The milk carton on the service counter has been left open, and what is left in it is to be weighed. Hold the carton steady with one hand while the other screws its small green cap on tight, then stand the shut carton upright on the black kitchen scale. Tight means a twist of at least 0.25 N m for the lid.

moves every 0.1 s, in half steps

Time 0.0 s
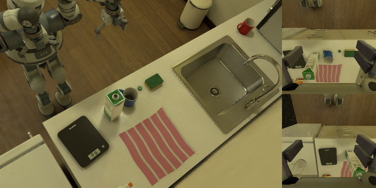C563 R433736402500600500580500560120e375712404 L504736441500600500580500560120e452712468

L500500500500500500494
R511508499495500496500 L509510495500494500500
R530518498486500489496 L525526487500484500481
R552532495474500482500 L546548477500472500500
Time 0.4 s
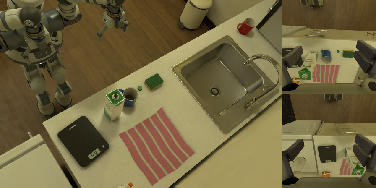C563 R437738402505600493580500560116e375712405 L507739439500600500575500566119e453713467

R573544491464500475497e494496508 L563566468500462500467
R587554489457500467500e503504490 L576578461500454500500
R600560489451500462497e515512481 L584588454498448499483
R604560490450498461500e530516481 L588594452500446497500
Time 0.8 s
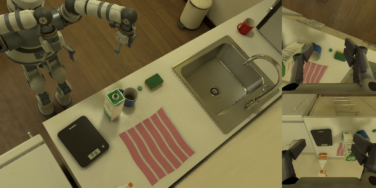C563 R455750399525590464581501559109e376712404 L523756431499600500550500587074e463718459

R603560492450498461497e548520484 L586596455500446497485
R606558491448498459500e554516502 L584598457500446497500
R607560490448498459500e567518515 L579604458498446499490
R611560485450496461500e583526524 L574612461498444499500
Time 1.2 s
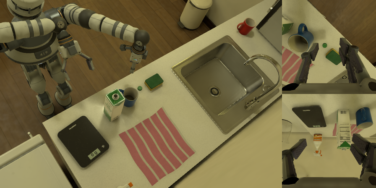C563 R477762397545562436581501558106e388716404 L539776423499600501514499599053e478730452

R614560480450496461500e594534538 L568614465497444498495
R607558477453496463500e599546539 L556614470500450497500
R597548477457498467497e596562524 L544602476500456497500
R576534481467498474500 L532578482497464498500
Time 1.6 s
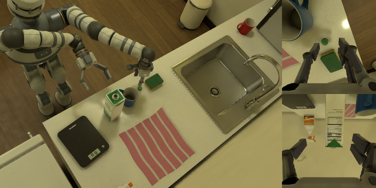C563 R497773392556528422581501559106e407725411 L549798417499600501480499598048e489744447

R555528485478498483500 L523562487498474499500
R532508492486496489500e528538487 L516528492497486498500
Re513526477
R501502498498498496500
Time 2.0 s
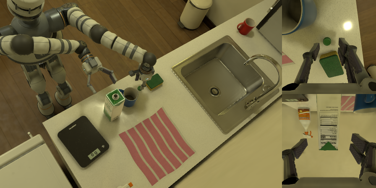C563 R503775390559518421580500560103e415734410 L552804416500600500471500596048e492749447

hold
R500504500500500500500
L500498500500500500500
hold
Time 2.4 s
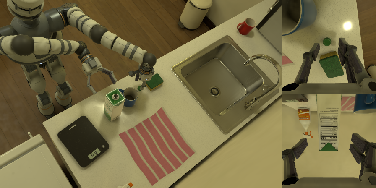C563 R503775390559517421580500560103e415734410 L552804416500600500471500596048e492749447

L500500500
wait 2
R502500497500500500494 L500502500500500500497
R512504484500498500500 L501510498
R522510469500498500490 L504520495
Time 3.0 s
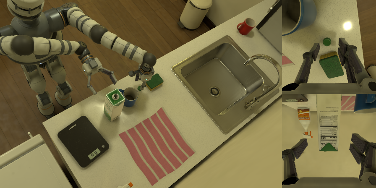C563 R504776389559517421580500560103e415735410 L552805416500600500471500596048e492749447

R530508455 L505530494
R537504450 L505536494500500500494
R534500456 L504532495
R528500464500498500497 L502526497
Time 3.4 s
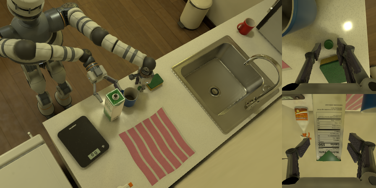C563 R511777380559518421580500560093e418739407 L553812415500600500471500596041e493753446

R520498475 L501518498
R512500481 L500512500
R506500492
hold
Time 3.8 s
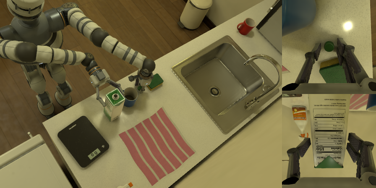C563 R514777376560518422580500561090e419741406 L553814415500600500471500596041e493754445

hold
R500500500500500500472 L500500500500500500480
hold
hold
hold
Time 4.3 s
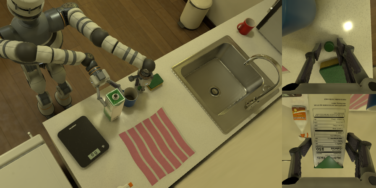C563 R514777376560518422579500561076e419741406 L553814414500600500471500596033e493754445

hold
R500500500500500500493
hold
hold
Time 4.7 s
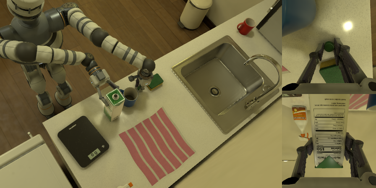C563 R514777376560517422580500561065e419741406 L553814414500600500471500596026e493754445

R500490500 L495478506500494500490
R502480501 L487452510500484500500
R498472503500498500500e489490491 L477422513500476500500
R492470507497494498500e485484491 L469408514500470500500
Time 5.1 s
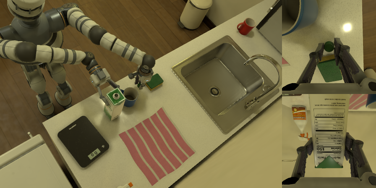C563 R514774376560519422579500561065e418740406 L551806416500600499462501593026e489748446

R483482515497488498500 L463408509500466500500
R479490524498482499500 L458410498498462499500
R469494537500474500500 L455416490496462499500
R462496546498468499500 L453420486496464499500e463472499
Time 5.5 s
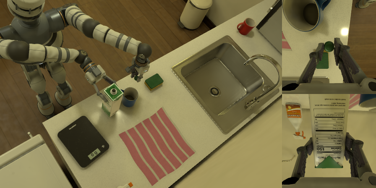C563 R510772381570518430571500571065e411734402 L543787416502600498440503580026e481738447

R458498551498464499500 L452424483494464501500e466478499
R457498552500462500500 L454424481493464499500
R457498552500464500500 L455426483494464498500
R458496551498464499500 L454424484496464499500e481468521
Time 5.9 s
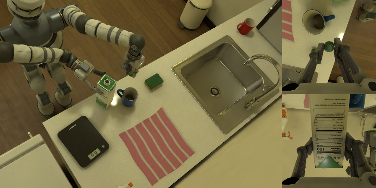C563 R501772391585518451550500587065e399728395 L534771412504600494422507562026e474733447

R463496544498468499500 L451426482494464501500e486468525
R471498533498476499500 L448430479494464501500e489470524
R481502521498484499500 L440444476497464500500e485478513
R491506511498490499500 L433452473500464503500e486486512
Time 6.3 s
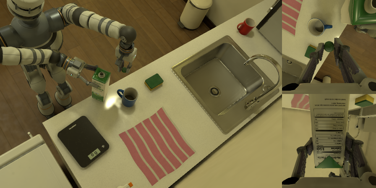C563 R494773399593518468533500594065e390727389 L523757408506600493409509539026e471727451

R496510505 L422468470501464506500e485492503
R499518502 L417484466503466510500e484500495
R499512502 L421488468504470508500e487500495
R497518500 L428502472505474509500e494506488
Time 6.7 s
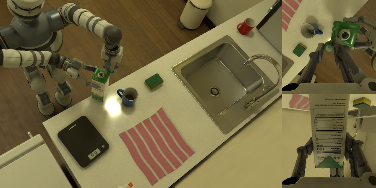C563 R494776399593518469531500595065e392729388 L507752402504600496402505517026e467726451

R499502502500500497500 L446502481504480508500e492502494
L460510486505488506500e495506496
L475510493505494504500
L485510496503496502500
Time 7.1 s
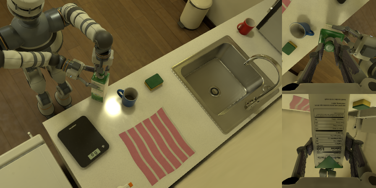C563 R494777399594518469531500595065e392730388 L498753398501600500400501507026e465727450

L494506498
hold
L500500500
hold
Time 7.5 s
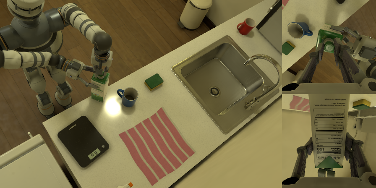C563 R494777399594517469531500595065e392730388 L497754398500600500400500506026e465727449

hold
L502504501
L502508501
L502508501
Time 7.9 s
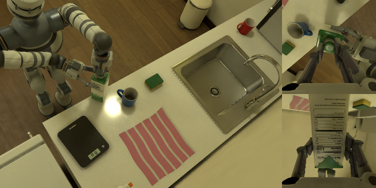C563 R494777399594517469531500595065e392730388 L497755398500600500400500505026e464726449

L502506501e502492507
L500506500
L500506500
L500506500
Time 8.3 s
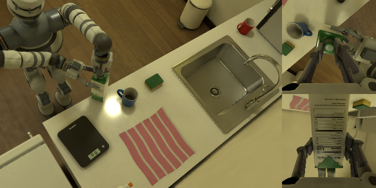C563 R494777400594517469531500595065e392730388 L497756398500600500400500506026e464725451

L500506500
hold
hold
L500500500500506500500
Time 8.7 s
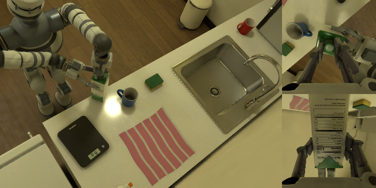C563 R494777399594517469531500595065e392730388 L497757398500600500400500506026e463725451

L499502502500534500500
L499504502500566500500
L499504502502592501500
L500504500502610501500
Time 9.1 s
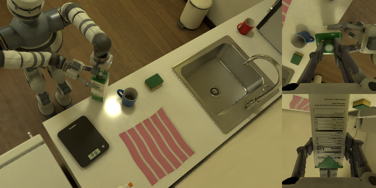C563 R494777400594517469531500595065e392730388 L497757398500600500410500544026e463724452

L500504500502616501500
L500502503502618501500
L500502503502618501500
L500502503500620500500
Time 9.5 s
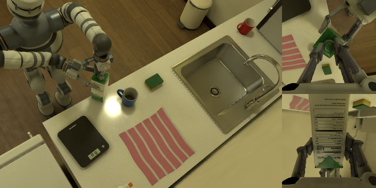C563 R494777399594517469531500595065e392730388 L497757398500600500471500596026e466723453

L500502503500620500500
L500502503501618498500
L502502501501618498500
L502502501501620498500
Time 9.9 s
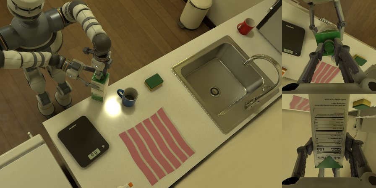C563 R494777399594517469531500595065e392730387 L497758399500600500553500585026e468722456

L502504501501618498500
L502502501501618498500
L502502501501616498500
L503502500500618500500
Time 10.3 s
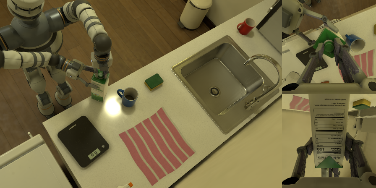C563 R494777399594517469531500595065e392730387 L497758399500600500598500518026e471722458

L502504501500620500500
L500502500501618498500
L500502500501618498500
L501502498500620500500
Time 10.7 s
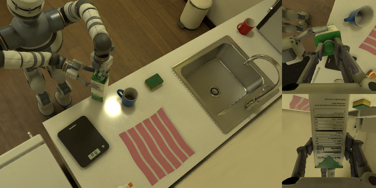C563 R494777400594517469531500595065e392730387 L497758399500600500579500439026e474722458

L501502498500618500500
L501502498500618500500
L500502500500614500500
L500500500500610500500
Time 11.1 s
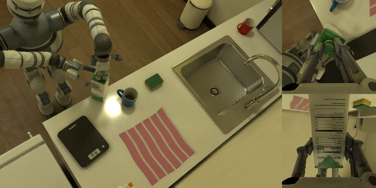C563 R494777399593517469532500595065e392730388 L497758398500600500509500400026e477723459

L500502500500600500500
L500502500500584500500
L500502500500554500500
hold
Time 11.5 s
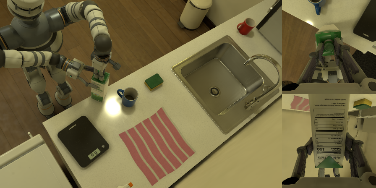C563 R494777400593517468533500594065e393729388 L497758398500600500456500410026e479724459

hold
hold
L500502500500504500519
hold
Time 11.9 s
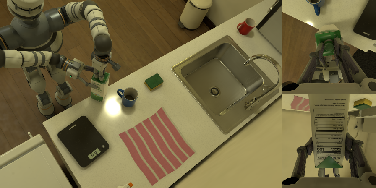C563 R494777400593517468533500594065e393729388 L497758398500600500454500411025e479724459

hold
hold
hold
hold
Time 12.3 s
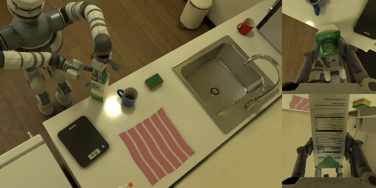C563 R494777399594517469531500595065e392730387 L497758398500600500453500412045e479724459

L502490501
L505472504498500499500
R500494500 L520464516495500496507
R500484500 L544468537494500495500
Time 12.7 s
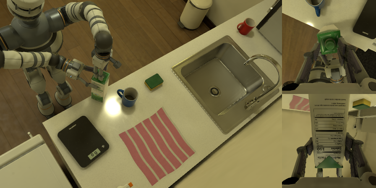C563 R494777399594517469531500595065e392730387 L499754400501600498453499412045e478724459

R500474497 L567478557492500494511
R499464492 L575484566491500493500
R493466477 L572490564492500491504
R486468456498502496500 L562492554493500492500
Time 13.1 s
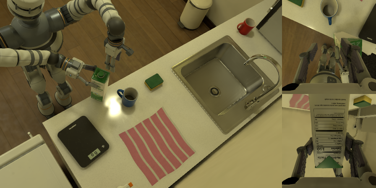C563 R493771398594518470531500595065e388727388 L513750412506600492453496412059e485719473

R480476431 L548494543497500495500
R475486409500504497500 L534496531498500496500
R470494395 L519498518
R468496389498504499500e436544445 L509500507
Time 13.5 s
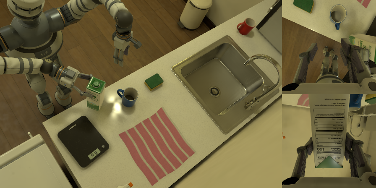C563 R489769381593517468532500595065e377730380 L521749419509599489452495412059e488718480

R468496391498504499500e436558442 L502500501500500500500
R468496391e437570444
R467498393500504497500e441570452
R467498393e448566462
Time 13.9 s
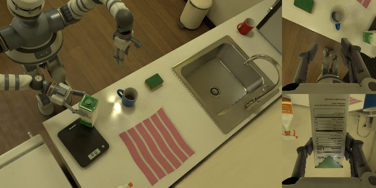C563 R482769358593517466534500594065e364742369 L521749419509599489452495412059e488718481

R471498401e460556474
R476494418500504497500e471544482
R483496444e483530489
R490504467500502500500e492524491
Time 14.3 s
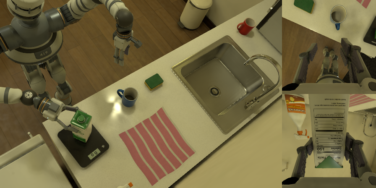C563 R477769341592517465536500593065e357751365 L521749419509599489452495412059e488718480

R495506486e496522492
R498510499e498522493
R500512503e499524492
R500510503e501522493
